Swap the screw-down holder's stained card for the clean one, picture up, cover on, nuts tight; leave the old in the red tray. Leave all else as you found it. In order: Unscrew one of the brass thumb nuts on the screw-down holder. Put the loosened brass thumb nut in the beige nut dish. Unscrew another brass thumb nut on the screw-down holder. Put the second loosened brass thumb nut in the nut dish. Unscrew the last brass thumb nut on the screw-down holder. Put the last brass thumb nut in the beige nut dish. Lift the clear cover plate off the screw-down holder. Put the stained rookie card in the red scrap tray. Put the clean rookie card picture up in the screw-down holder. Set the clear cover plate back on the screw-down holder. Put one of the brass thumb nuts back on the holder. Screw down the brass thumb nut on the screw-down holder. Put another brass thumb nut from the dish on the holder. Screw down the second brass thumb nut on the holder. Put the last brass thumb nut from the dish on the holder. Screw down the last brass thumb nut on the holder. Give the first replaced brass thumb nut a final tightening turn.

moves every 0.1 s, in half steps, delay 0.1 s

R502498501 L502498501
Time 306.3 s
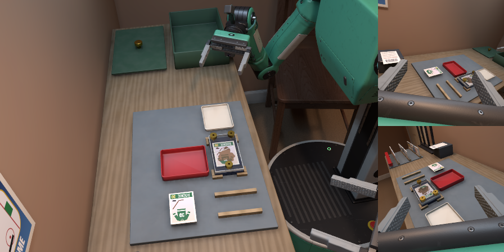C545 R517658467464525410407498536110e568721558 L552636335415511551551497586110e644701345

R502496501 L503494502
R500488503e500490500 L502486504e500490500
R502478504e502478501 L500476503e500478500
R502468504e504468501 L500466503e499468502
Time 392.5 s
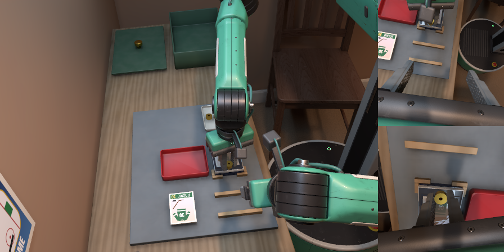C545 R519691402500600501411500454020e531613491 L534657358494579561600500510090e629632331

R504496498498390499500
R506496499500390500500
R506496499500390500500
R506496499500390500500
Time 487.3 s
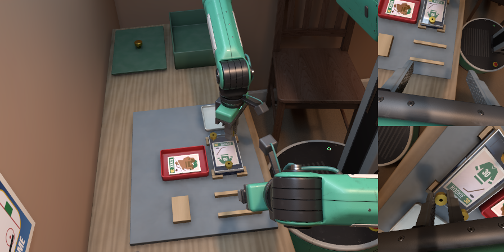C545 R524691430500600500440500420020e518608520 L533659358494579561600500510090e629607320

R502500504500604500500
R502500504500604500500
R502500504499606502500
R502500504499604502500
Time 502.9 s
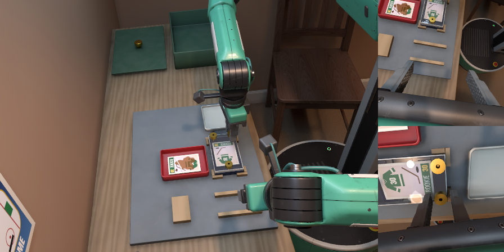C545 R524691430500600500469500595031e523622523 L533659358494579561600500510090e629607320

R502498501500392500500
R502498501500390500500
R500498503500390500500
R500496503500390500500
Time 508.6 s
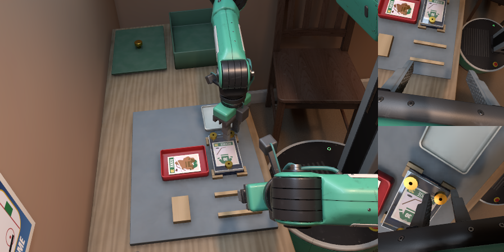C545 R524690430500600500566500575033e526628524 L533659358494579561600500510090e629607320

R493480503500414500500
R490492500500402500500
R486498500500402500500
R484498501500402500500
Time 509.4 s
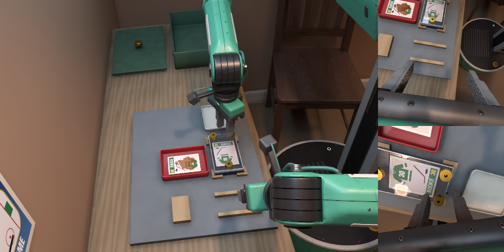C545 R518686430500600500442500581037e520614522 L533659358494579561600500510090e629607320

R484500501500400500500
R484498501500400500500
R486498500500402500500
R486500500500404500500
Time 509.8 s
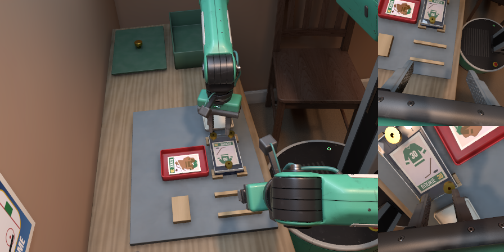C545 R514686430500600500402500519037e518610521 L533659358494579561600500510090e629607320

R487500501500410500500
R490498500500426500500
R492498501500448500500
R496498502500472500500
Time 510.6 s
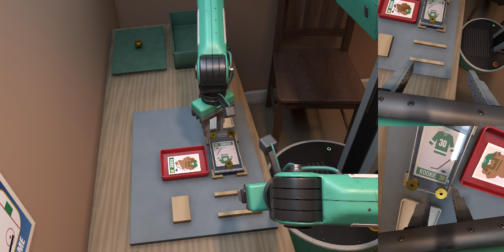C545 R511686429500600500417500444037e518606519 L533659358494579561600500510090e629607320

R500522503500484500500
R502520501499492502500
R503512502
hold
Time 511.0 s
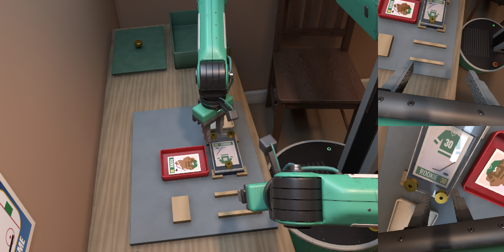C545 R511691429500600500424500435037e518608518 L533659358494579561600500510090e629607320

hold
R500498503500500500464
hold
hold
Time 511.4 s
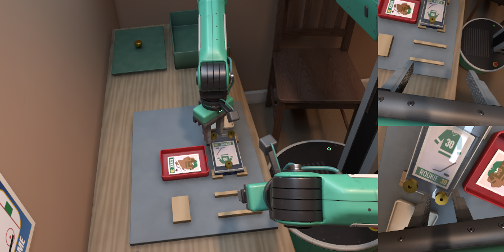C545 R511691429500600500424500435037e518608518 L533659358494579561600500510090e629607320

hold
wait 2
R503498502500542500500
R503498502500584500500
R503498502498596499500
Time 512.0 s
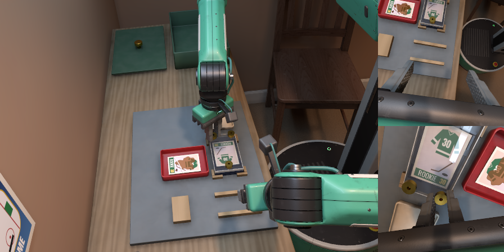C545 R510691429500600500416500445020e519609518 L533659358494579561600500510090e629607320

R503498502498598499500
R500498503500598500500
R500498503500600500500
R500498503499598502500e509524501
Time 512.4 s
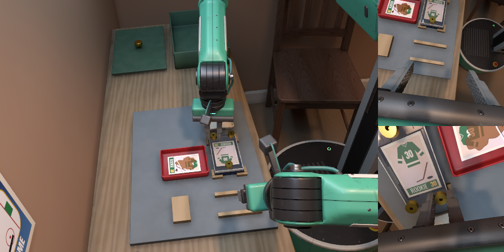C545 R511691429500600500401500516020e520612519 L533659358494579561600500510090e629607320

R500498503499598502500
R502498504500598500500
R502498504500598500500
R502498504499598502500
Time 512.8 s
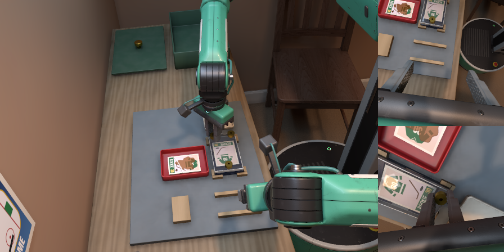C545 R511691429500600500439500579020e521616520 L533659358494579561600500510090e629607320

R502498504499596502500
R502498504500596500500
R502498504498592499500
R501498506500558500500
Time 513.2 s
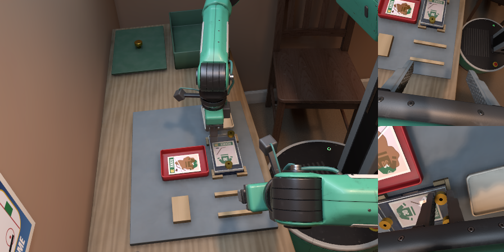C545 R511691429500600500508500600020e523621521 L533659358494579561600500510090e629607320

R501498506500522500500
hold
hold
R501498506502502501513
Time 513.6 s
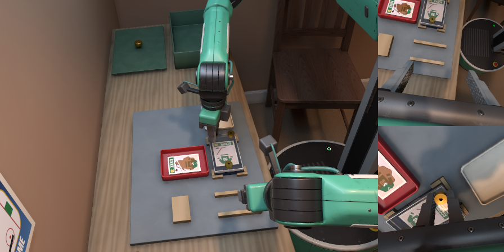C545 R511691429500600500533500594020e524623521 L533659358494579561600500510090e629607320

hold
hold
R501498506500500500500
hold
hold
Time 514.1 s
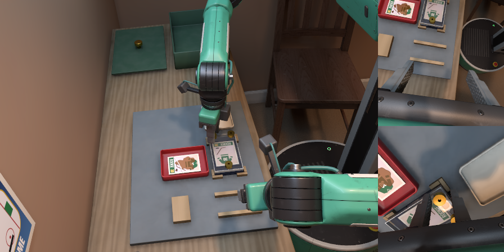C545 R510691430500600500533500594033e524623521 L533659358494579561600500510090e629607320

R502486501
R503464502500496503500
R510452514501480508540
R519454533505454518540
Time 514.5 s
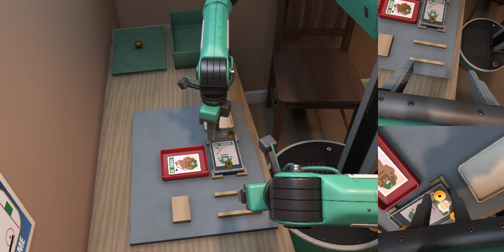C545 R511687430498600500530500595033e523621522 L533659358494579561600500510090e629607320

R524458543503438527540
R528460544501432530540
R527460541497432529524
R527462538495432528500
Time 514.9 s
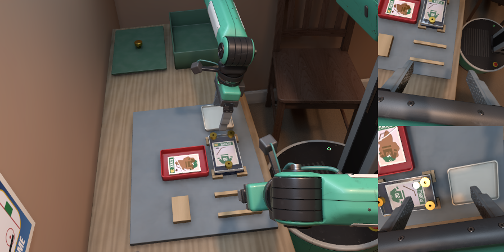C545 R516678438479598496484501599100e518613531 L533659358494579561600500510090e629607320

R529462539491432528500
R530462538486432524500
R534460536484432523500
R535462534482436519500e505468591
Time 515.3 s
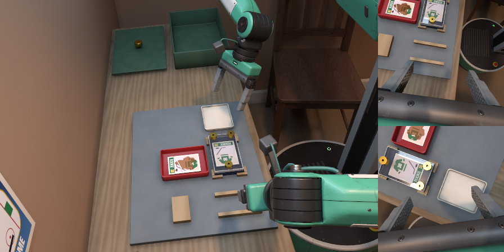C545 R521670445468591476441500581100e516605548 L533659358494579561600500510090e629607320

R531466529482444515500e508466583
R522476520486460510500
R514484512491476506500
R507494507496490502500
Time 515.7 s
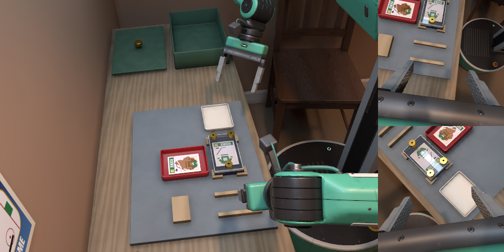C545 R528663451472583452413500550100e517599566 L533659358494579561600500510090e629607320

hold
hold
hold
hold
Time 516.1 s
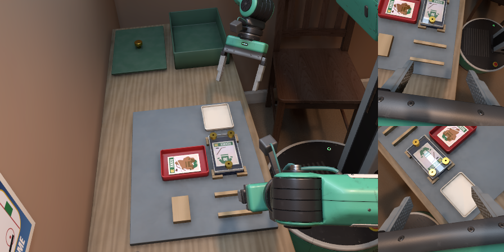C545 R528663452474582449411500546100e518598568 L533659358494579561600500510090e629607320

hold
hold
hold
hold
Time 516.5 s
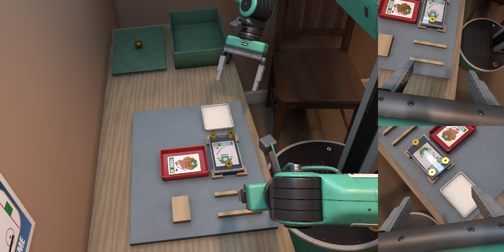C545 R528663452474582449411500546100e518599568 L533659358494579561600500510090e629607320

hold
hold
hold
hold
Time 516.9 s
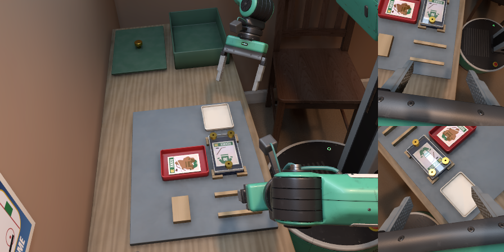C545 R528663452474582449411500546100e518599568 L533659358494579561600500510090e629607320

done
